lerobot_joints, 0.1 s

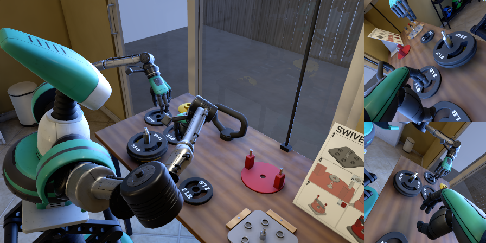R joints -26 123 54 116 145 -56 -48, 430 -103 184, -1 6 -100, 4 100 6, 24, tips 15 27 124, 23 66 125, 6 67 125, -10 40 66, -21 39 59. L joints 94 77 -71 107 120 -75 -53, 477 255 106, 1 -1 -100, -15 99 -2, 56, tips 15 -12 124, 24 -82 125, 6 -82 126, -10 -41 66, -21 -39 60. Torso joints 148. Base. Camera 113 -829 803, 33 76 -56, 91 -42 -3
{"right_j1.pos": -25.5, "right_j2.pos": 122.8, "right_j3.pos": 53.8, "right_j4.pos": 116.2, "right_j5.pos": 144.9, "right_j6.pos": -56.5, "right_j7.pos": -47.7, "right_grip.pos": 25, "right_thumb_x.pos": 15.2, "right_thumb_y.pos": 27.3, "right_thumb_z.pos": 123.8, "right_index_x.pos": 23.4, "right_index_y.pos": 66.2, "right_index_z.pos": 125.1, "right_middle_x.pos": 6.4, "right_middle_y.pos": 66.5, "right_middle_z.pos": 124.8, "right_ring_x.pos": -10.3, "right_ring_y.pos": 40.0, "right_ring_z.pos": 65.9, "right_little_x.pos": -21.2, "right_little_y.pos": 39.3, "right_little_z.pos": 59.4, "left_j1.pos": 94.3, "left_j2.pos": 76.5, "left_j3.pos": -70.8, "left_j4.pos": 106.8, "left_j5.pos": 119.7, "left_j6.pos": -75.1, "left_j7.pos": -53.0, "left_grip.pos": 58, "left_thumb_x.pos": 14.7, "left_thumb_y.pos": -11.6, "left_thumb_z.pos": 124.2, "left_index_x.pos": 23.8, "left_index_y.pos": -82.1, "left_index_z.pos": 125.5, "left_middle_x.pos": 6.2, "left_middle_y.pos": -82.3, "left_middle_z.pos": 125.6, "left_ring_x.pos": -10.0, "left_ring_y.pos": -40.7, "left_ring_z.pos": 66.1, "left_little_x.pos": -21.0, "left_little_y.pos": -39.5, "left_little_z.pos": 59.6, "t1.pos": 148.1, "forward.pos": 0.0, "left.pos": 0.0, "turn_left.pos": 0.0}

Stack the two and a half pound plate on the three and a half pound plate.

{"right_j1.pos": -25.5, "right_j2.pos": 122.9, "right_j3.pos": 53.8, "right_j4.pos": 116.2, "right_j5.pos": 144.9, "right_j6.pos": -56.5, "right_j7.pos": -47.7, "right_grip.pos": 25, "right_thumb_x.pos": 15.1, "right_thumb_y.pos": 27.1, "right_thumb_z.pos": 123.9, "right_index_x.pos": 23.4, "right_index_y.pos": 66.2, "right_index_z.pos": 125.4, "right_middle_x.pos": 6.4, "right_middle_y.pos": 66.0, "right_middle_z.pos": 125.1, "right_ring_x.pos": -10.4, "right_ring_y.pos": 40.1, "right_ring_z.pos": 65.4, "right_little_x.pos": -20.8, "right_little_y.pos": 39.3, "right_little_z.pos": 59.4, "left_j1.pos": 90.9, "left_j2.pos": 79.3, "left_j3.pos": -70.9, "left_j4.pos": 101.3, "left_j5.pos": 120.1, "left_j6.pos": -75.4, "left_j7.pos": -59.9, "left_grip.pos": 58, "left_thumb_x.pos": 14.7, "left_thumb_y.pos": -11.5, "left_thumb_z.pos": 124.2, "left_index_x.pos": 23.7, "left_index_y.pos": -82.3, "left_index_z.pos": 125.5, "left_middle_x.pos": 6.1, "left_middle_y.pos": -82.4, "left_middle_z.pos": 125.5, "left_ring_x.pos": -10.0, "left_ring_y.pos": -40.6, "left_ring_z.pos": 66.2, "left_little_x.pos": -20.7, "left_little_y.pos": -39.5, "left_little_z.pos": 59.7, "t1.pos": 148.1, "forward.pos": 0.1, "left.pos": 0.1, "turn_left.pos": 0.0}
